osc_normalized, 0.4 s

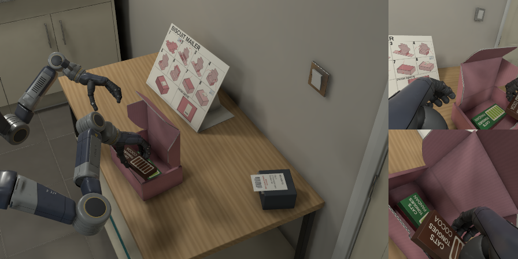R 547 -54 953, 11 -24 -97, 95 32 3, 50, tips 15 14 124, 21 79 125, 4 80 125, -12 78 122, -27 76 110. L 540 202 1020, 4 -72 -70, -98 11 -17, 72, tips 15 -3 125, 21 -90 126, 4 -90 125, -13 -91 121, -27 -90 109. Base. Camera 216 -1198 2092, 33 68 -65, 90 -44 0

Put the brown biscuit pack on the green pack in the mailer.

[0.283, 0.243, -0.266, -0.002, 0.004, -0.232, 0.26, 0.000, 0.000, 0.000, 0.000, 0.000, 0.000, 0.000, 0.000, 0.000, 0.000, 0.000, 0.000, 0.000, 0.000, 0.000, 0.001, 0.009, -0.002, 0.000, 0.000, 0.000, -0.51, 0.000, 0.000, 0.000, 0.000, 0.000, 0.000, 0.000, 0.000, 0.000, 0.000, 0.000, 0.000, 0.000, 0.000, 0.000, 0.000, 0.000, 0.000]
